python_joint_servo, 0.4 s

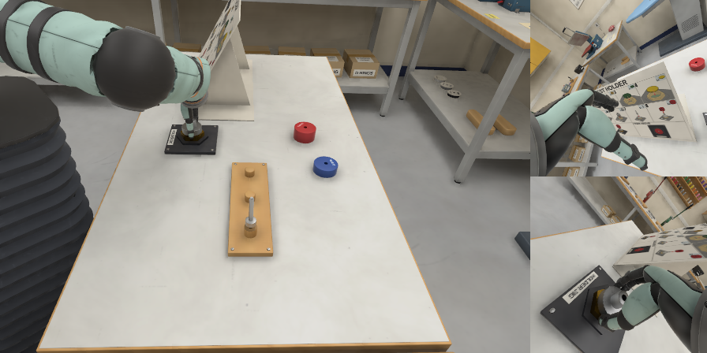R joints 53 79 -74 116 85 -34 5, 413 -238 39, 0 0 -100, 59 80 0, 45, tips 13 10 105, 20 67 105, 6 69 106. L joints 115 27 -75 92 110 -108 124, 461 -82 332, 0 0 -100, -100 0 0, 81, tips 13 10 103, 18 -89 104, 3 -90 105. Torso joints 303. Base. Camera 20 -908 525, 54 55 -64, 74 -67 5
right.servo_j([0.918, 1.376, -1.297, 2.023, 1.482, -0.586, 0.096])
right.gripper.move(0.045)
right.move_thumb(0.013, 0.010, 0.105)
right.move_index(0.020, 0.067, 0.105)
right.move_middle(0.006, 0.069, 0.106)
left.servo_j([2.000, 0.477, -1.315, 1.607, 1.920, -1.886, 2.168])
left.gripper.move(0.081)
left.move_thumb(0.013, 0.010, 0.103)
left.move_index(0.018, -0.089, 0.104)
left.move_middle(0.003, -0.090, 0.105)
torso.move(0.303)
base.move(0.000, 0.000, 0.000)

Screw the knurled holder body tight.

right.servo_j([0.923, 1.373, -1.300, 2.014, 1.511, -0.587, 0.069])
right.gripper.move(0.026)
right.move_thumb(0.014, 0.025, 0.103)
right.move_index(0.019, 0.058, 0.104)
right.move_middle(0.006, 0.059, 0.104)
left.servo_j([1.999, 0.477, -1.314, 1.606, 1.920, -1.886, 2.167])
